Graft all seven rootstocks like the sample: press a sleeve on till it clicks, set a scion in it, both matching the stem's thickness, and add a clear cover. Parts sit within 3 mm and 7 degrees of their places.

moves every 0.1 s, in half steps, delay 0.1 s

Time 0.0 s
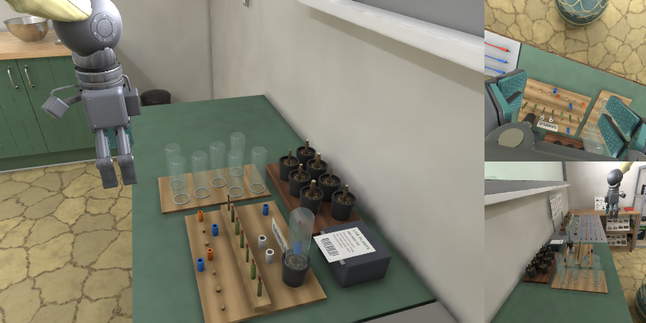C533 R446582371499600500470500595112e385445303

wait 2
R500502500e505494505
Re510488508
Re512482513
Re513480515
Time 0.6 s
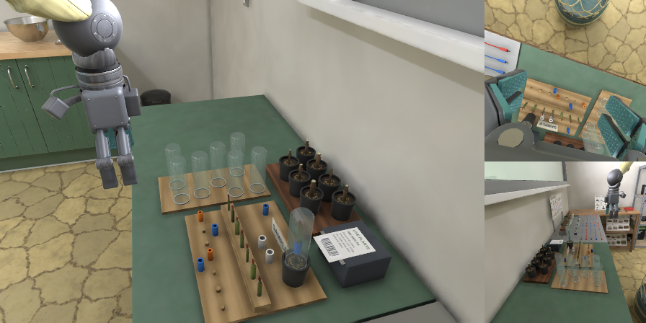C533 R446582371499600500470500595112e386444304

Re515476516
Re517476516
Re517478516
Re513480515
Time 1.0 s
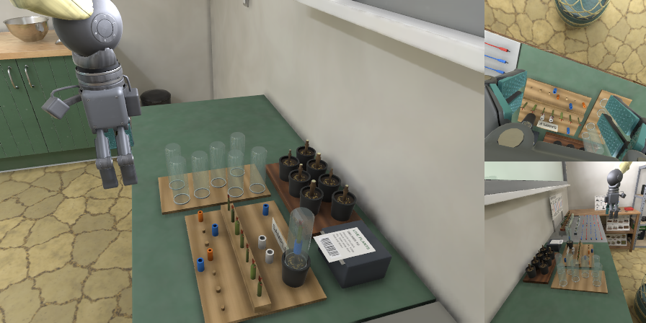C533 R446582371499600500470500595112e389439307

Re512484513
R500498502e508488508
Re503492503
hold
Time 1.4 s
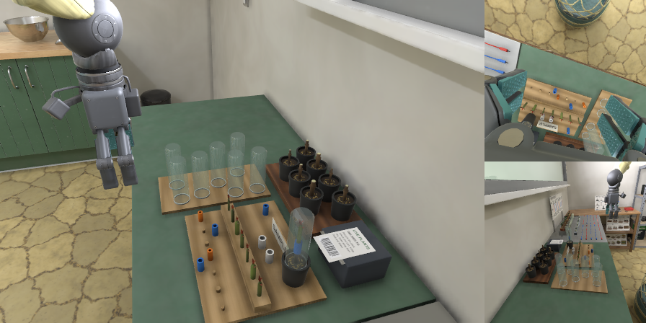C533 R446582371499600500470500595112e392436310

hold
B500500501
B503500507
B509500519
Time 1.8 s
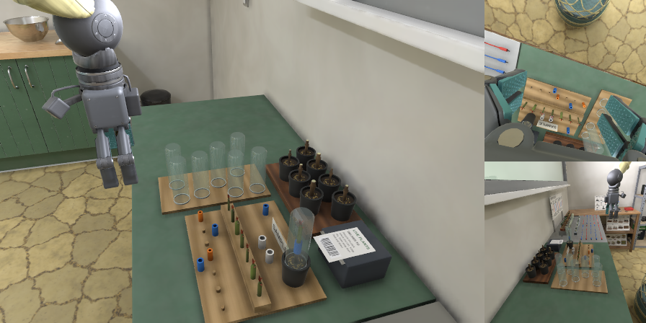C533 R446582372499600500470500595112e392435310

B515500532
R503502505 B520501545
R501502504 B525501556
R497500503 B529502563
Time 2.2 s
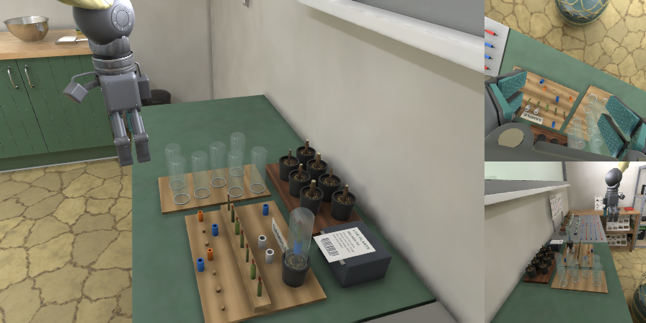C533 R446582390499600500459500591112e398435321

B531502569
R499500504 B533502573
B534502574
B533502573
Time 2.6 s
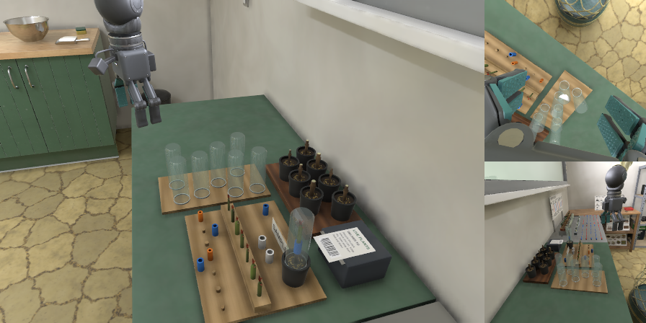C533 R440582426499600500441500581112e408435347

B531502568
B529502561
B525501552
R500498498 B519501541
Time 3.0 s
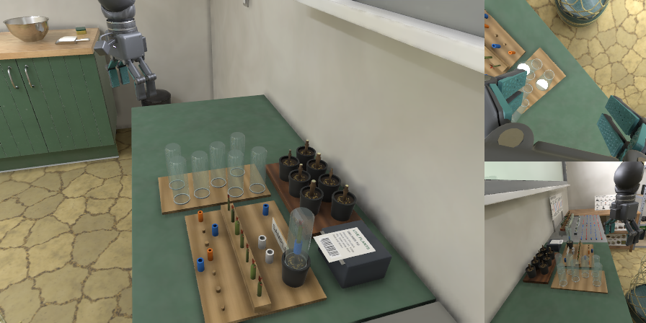C533 R428582458500600499426500567112e412435375

R501498496 B513501530
B507501516
R501498494
hold
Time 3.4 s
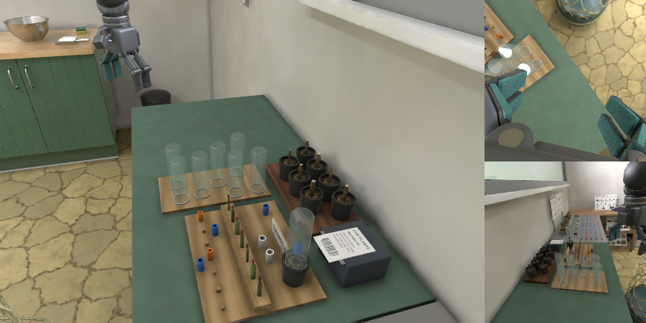C533 R422582469500600499421500562112e412435388

hold
hold
hold
R506506489500498500460 B500500500
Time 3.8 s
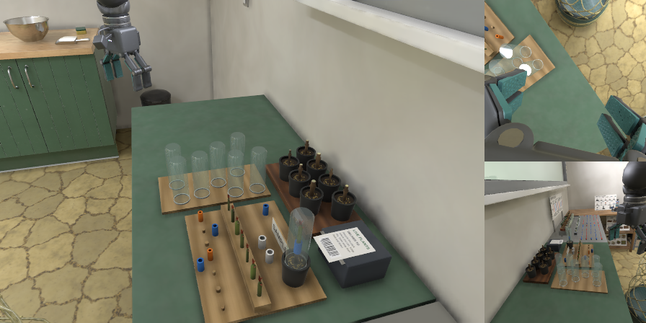C533 R423582469500600499421500562112e413435387

R518512475498494502460
R532524456498490502460
R546534440498484502460
R553540428495482503460
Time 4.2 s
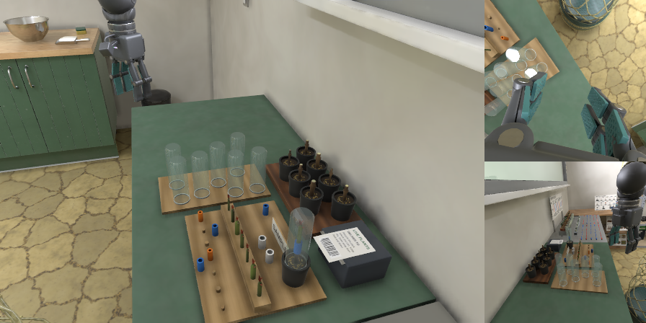C533 R428586461499600498418500557063e417435386

R556542422495480503469
R556544422495480503500
R556544422494482501500
R556544422494482501500
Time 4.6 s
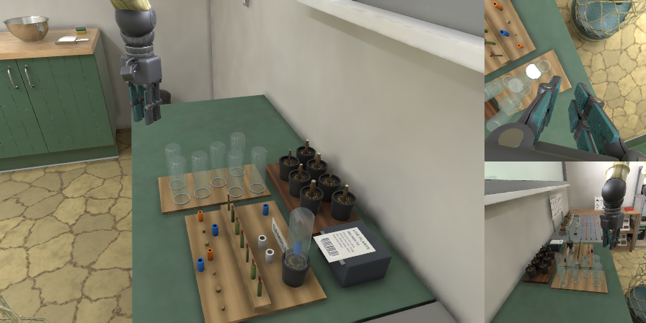C533 R440595445496600495410499544024e431438380

R556542422494480501500e558518476
R556542422494480501500
R556544420494480501500
R556544422494480501500
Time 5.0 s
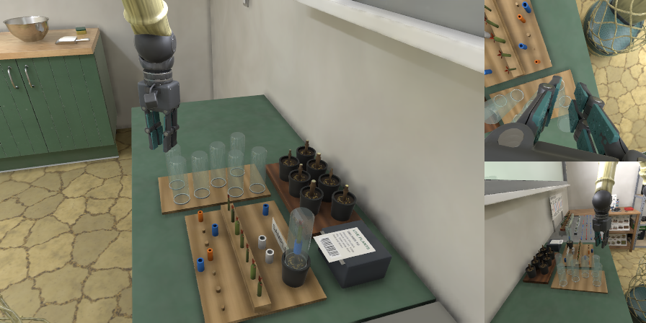C533 R454606425496599489404500529024e446443374

R555542424494482501500
R555542424494482501500
R556542422494480499500
R556542422494480499500
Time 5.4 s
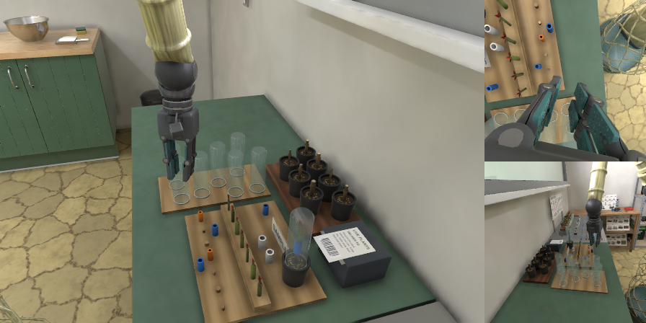C533 R465614410497599486401499516024e454446371

R553542424492480498500e539526490
R553542428492482498500e537526492
R549538433494484499500e529524496
R535526450496488499500e518516500
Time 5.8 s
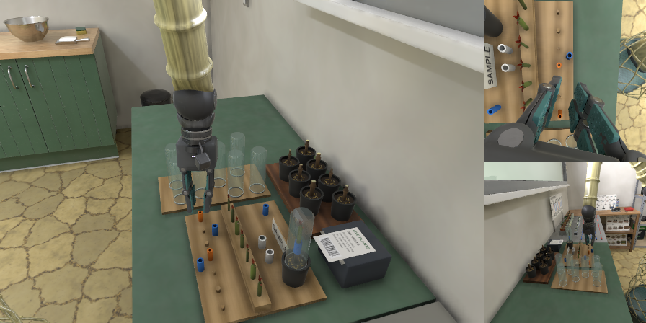C533 R477624394499598481400500502024e463452368

R521514470498492498500
R509506488498496498500
hold
hold
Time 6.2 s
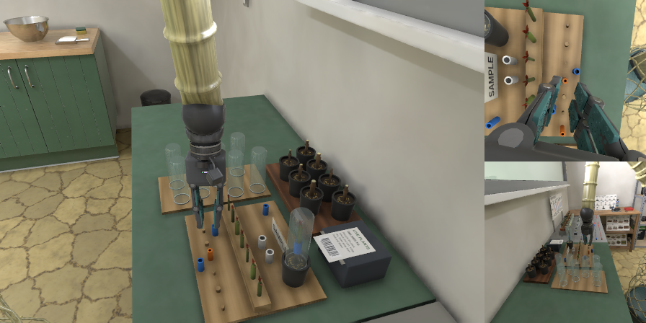C533 R481627388501598480400500497024e466455367

hold
R500514500500500500497
R500532502500500500497
R499562504500500500497
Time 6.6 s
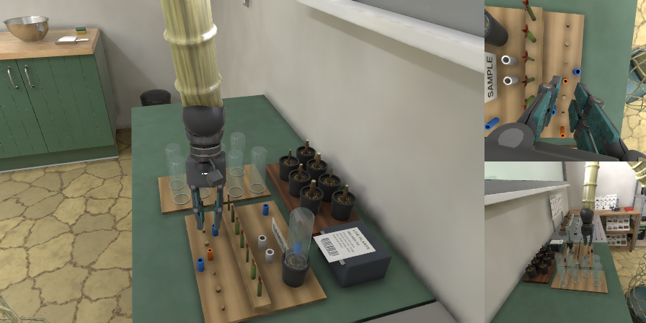C533 R481630388501598479400500497021e467457371

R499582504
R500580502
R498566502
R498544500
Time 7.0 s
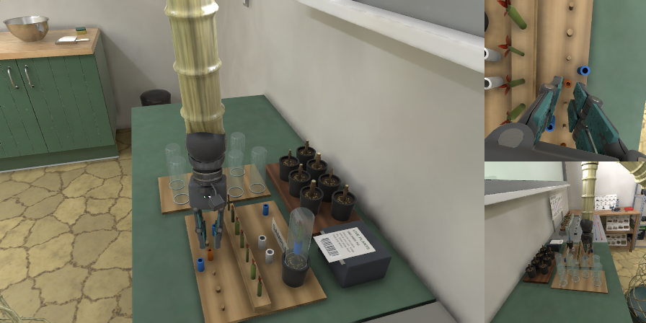C533 R481645388500598479400500497021e470468382

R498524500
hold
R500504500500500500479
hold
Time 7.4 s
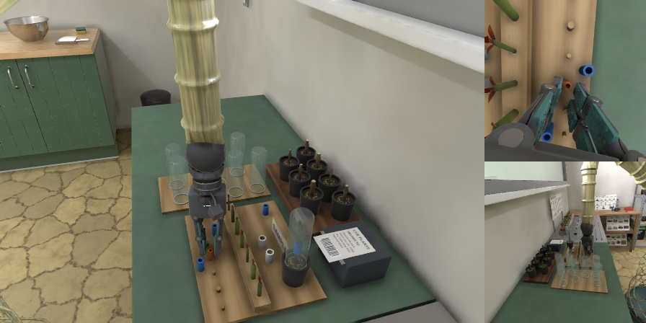C533 R480650388500598480400500497015e471473387

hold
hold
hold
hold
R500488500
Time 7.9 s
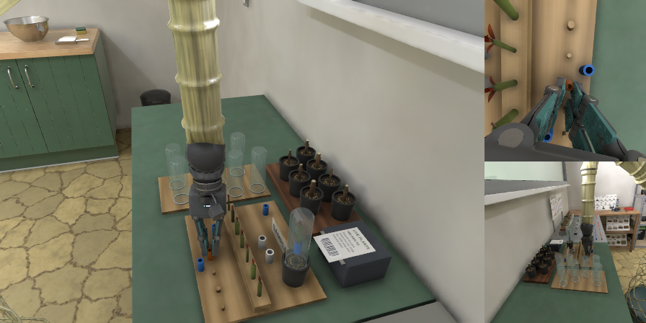C533 R480650388500598480400500497012e471474387

R502468500
R505438505e495448446
R514414511e499436420
R533412519500496500500e503442411
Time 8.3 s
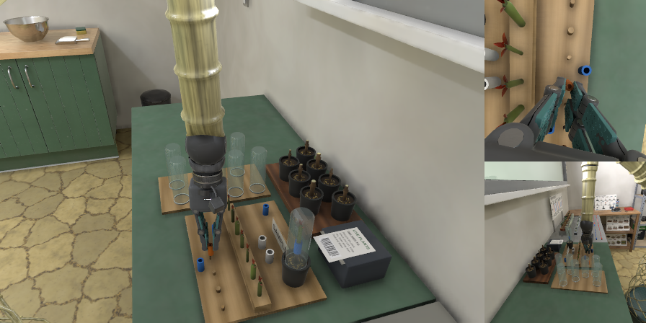C533 R481643389501598480400500497012e470468381

R547424529500492500500e510460418
R552444536498480500500
R552458536498468500500
R553470538500462500500
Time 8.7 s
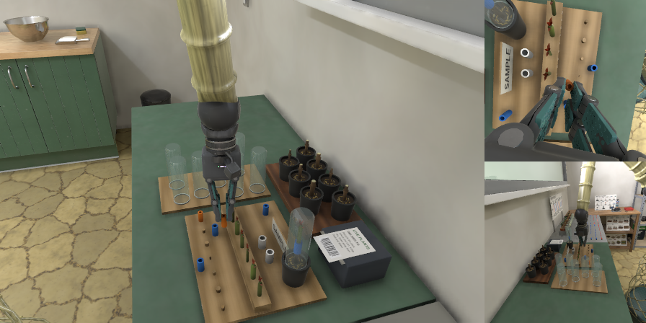C533 R490627395502598479401500489012e471458365

R561474540500462500500
R568480544500462500500
R573482549500462498500
R576484553500462498500e532530482
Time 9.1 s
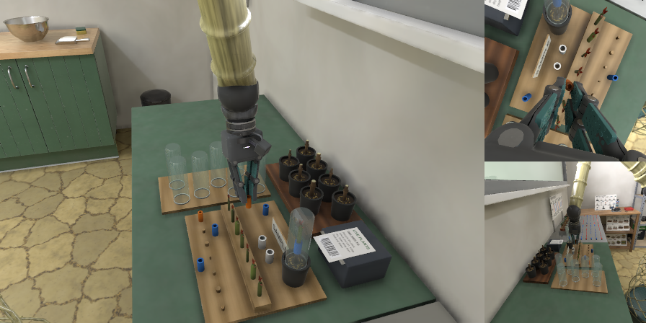C533 R503621403507598480408499461012e475460359

R578486554500462498500
R579488552502462500500
R578486554502462498500
R577486551500464498500
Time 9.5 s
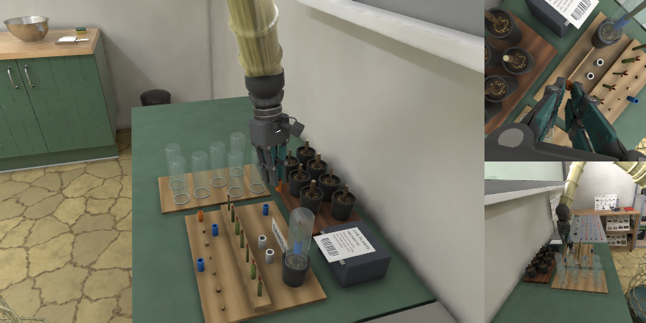C533 R521618415513598484423499437012e483467355

R574486553500464498500
R571488550500462498500e530542494
R568490545500462498500
R561492540502462498500
